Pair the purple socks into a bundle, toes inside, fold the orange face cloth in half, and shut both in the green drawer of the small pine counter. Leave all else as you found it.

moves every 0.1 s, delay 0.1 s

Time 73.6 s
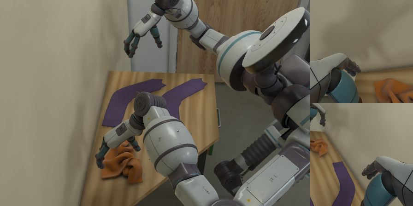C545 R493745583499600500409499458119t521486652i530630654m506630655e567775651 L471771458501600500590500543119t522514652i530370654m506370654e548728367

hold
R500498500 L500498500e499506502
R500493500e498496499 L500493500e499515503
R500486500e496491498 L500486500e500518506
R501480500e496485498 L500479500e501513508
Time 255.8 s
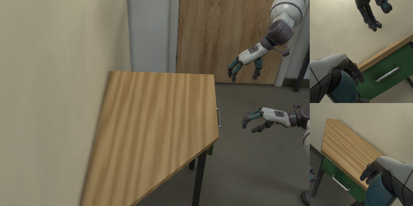C545 R605777574495600499401495489081t521507653i530609655m506609654e688712680 L612816531436576504576564495045t521475653i530410655m506410655e680780413

hold
hold
hold
hold
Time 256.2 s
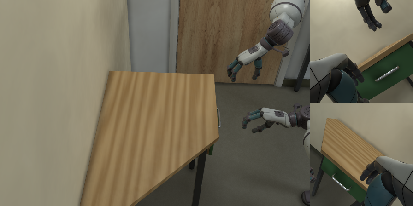C545 R605777574495600499401495489081t521507653i530609655m506609654e688712680 L612816531436577503577564495045t521475653i530410655m506410655e680780413

hold
hold
hold
hold
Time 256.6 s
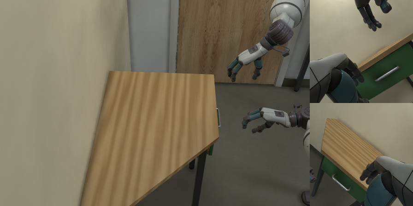C545 R605777574495600499401495489081t521507653i530609655m506609654e688712680 L612816531436577503577564495045t521475653i530410655m506410655e680780413

hold
hold
hold
hold
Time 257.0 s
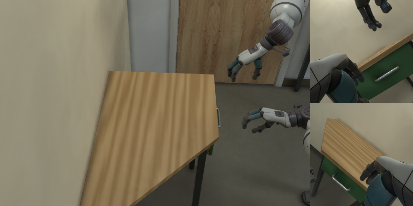C545 R605777574495600499401495489081t521507653i530609655m506609654e688712680 L612816531436577503577564495045t521475653i530410655m506410655e680780413

done
